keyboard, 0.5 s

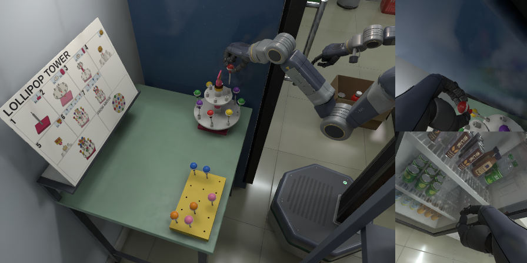R 581 797 1022, 11 98 17, -85 0 53, 0, tips 33 78 95, 29 110 122, 6 40 64, -10 37 59, -22 38 55. L 115 627 808, -37 92 11, 49 29 -82, 17, tips 15 -32 124, 24 -63 125, 6 -64 125, -10 -42 56, -22 -42 51. Base. Camera 1652, -1 78 63, 100 1 0

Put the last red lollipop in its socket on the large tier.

L> a17 f54 w20 e3 x15
